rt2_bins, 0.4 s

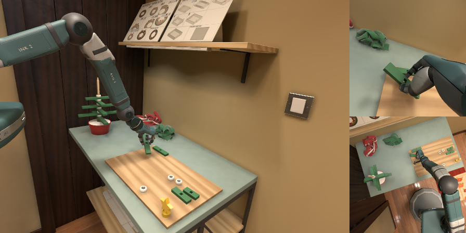R 624 234 74, 1 31 -95, 100 -5 0, 11, tips 15 29 124, 16 65 125, 7 45 63. Base. Camera 413 -659 520, 35 88 -30, 93 -35 8

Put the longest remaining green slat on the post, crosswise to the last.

0 106 149 136 174 125 97 255 128 128 128 128 128 128 128 128 128 128 128 128
